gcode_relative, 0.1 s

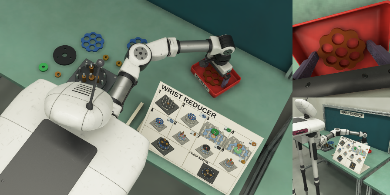R 854 -209 17, -1 -1 -100, 41 91 -1, 110. Base. Camera -302 -385 1791, 44 18 -88, 50 -86 7

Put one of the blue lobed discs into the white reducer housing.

G91 G1 X-0.3 Y0.4 Z7.5 A0.0 B0.0 C-1.2 S110.0
